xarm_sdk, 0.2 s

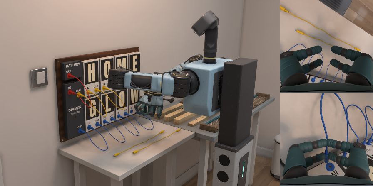R 531 -67 58, 3 50 -87, 1 87 50, 0, tips 19 -4 107, 19 6 107, -19 10 106, -19 -10 106. L 316 65 133, 4 1 -100, -45 89 -1, 18, tips 18 17 109, 19 -17 109, -19 -17 109, -19 17 109. Base. Camera -667 1423 741, 61 -75 -27, -78 -63 1
right.set_servo_cartesian([531.2, -67.5, 57.7, 150.2, 1.2, 178.8])
right.set_gripper_position(0)
right.move_thumb(18.6, -4.4, 106.7)
right.move_index(18.6, 5.9, 106.7)
right.move_middle(-18.6, 9.9, 106.2)
right.move_ring(-18.6, -9.8, 106.0)
left.set_servo_cartesian([316.4, 65.0, 133.2, -179.4, 2.6, -153.4])
left.set_gripper_position(139)
left.move_thumb(18.5, 17.3, 109.2)
left.move_index(18.6, -17.2, 108.7)
left.move_middle(-18.6, -17.1, 108.7)
left.move_ring(-18.6, 16.9, 108.8)
base.move(0.0, 0.0, 0.0)

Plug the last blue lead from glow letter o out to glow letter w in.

right.set_servo_cartesian([540.8, -58.0, 60.4, 150.2, 1.2, 178.6])
right.move_thumb(18.7, 8.3, 94.9)
right.move_index(18.6, -13.1, 87.1)
right.move_middle(-18.6, -9.6, 87.4)
right.move_ring(-18.6, 8.9, 88.1)
left.set_servo_cartesian([316.9, 65.5, 132.9, -179.4, 2.5, -153.4])
left.set_gripper_position(141)
left.move_thumb(18.5, 17.6, 109.2)
left.move_index(18.6, -17.7, 108.7)
left.move_middle(-18.6, -17.3, 108.7)
left.move_ring(-18.6, 17.4, 108.9)
